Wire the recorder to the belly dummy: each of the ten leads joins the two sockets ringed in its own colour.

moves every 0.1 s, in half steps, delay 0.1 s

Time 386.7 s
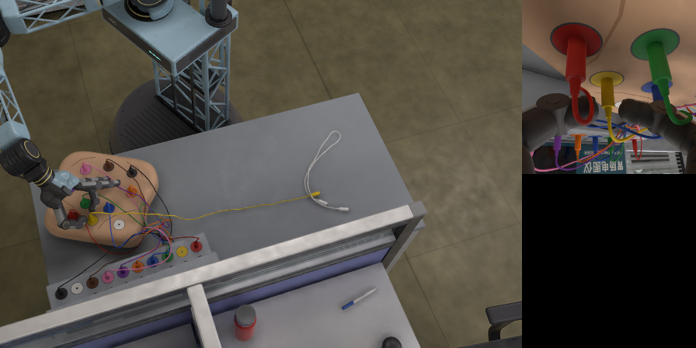C561 R395923442556579474550493586017t500479658i530625657m500519660r470622659e314860567

R475424474489500515500e502444496
R480438477489500512500
R487460485492500507500
R493478492495500504500
hold
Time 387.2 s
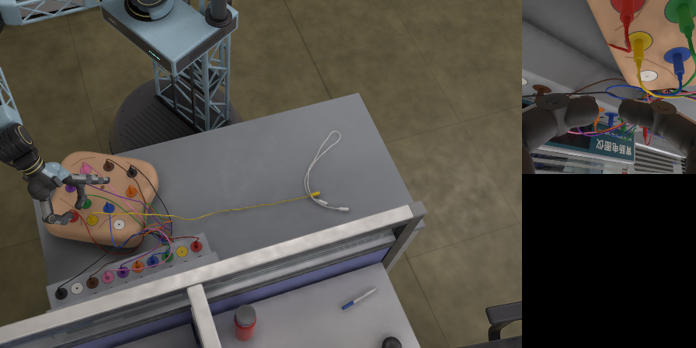C561 R389906436547582466550507586017t500479658i530625657m500519660r470622659e315848567

hold
hold
hold
hold
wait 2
R517500504503508503500
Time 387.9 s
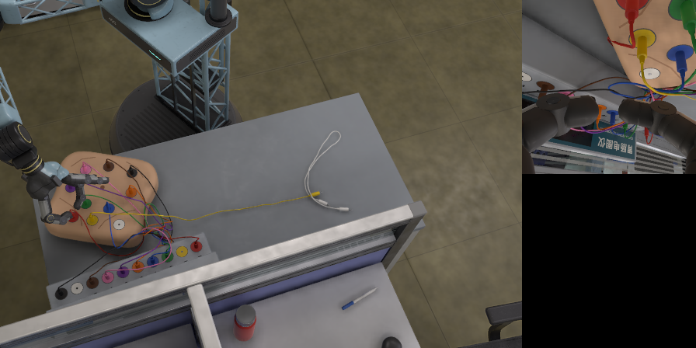C561 R389906436547582466550507586017t500479658i530625657m500519660r470622659e315847567

R536500506508518506500
R559498507512528511500e522422470
R573498508516536513500e534404457
R579500511519542513500
R581498512522544513500
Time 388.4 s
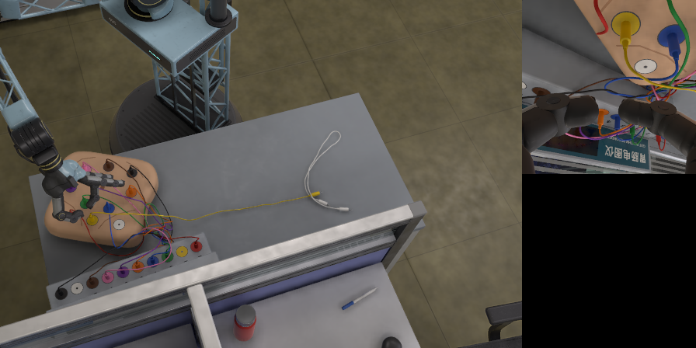C561 R401906437533588465567504574017t500479658i530625657m500519660r470622659e321828559

R580498510523546512500e574402426
R584498509526550509500e583418418
R591500511529556506500e591432413
R600500512532560504500e599444409
R605498512533566501500e600458411
